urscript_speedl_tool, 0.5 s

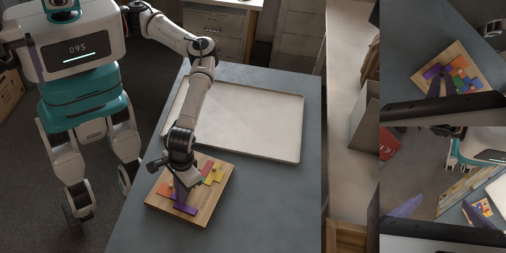R -425 618 704, 0 100 0, 87 0 48, 128. L -10 980 633, 0 100 0, -58 0 81, 13. Base. Camera 1023, 1 73 69, 100 -2 0

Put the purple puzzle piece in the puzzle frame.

speedl(in_tool([0.000, 0.000, 0.000, 0.00, 0.00, 0.00]), a=5) # right
rq_move(0) # right
speedl(in_tool([0.000, -0.001, 0.007, 0.00, 0.00, 0.00]), a=5) # left
rq_move(208) # left
set_base([0.000, 0.000, 0.000])
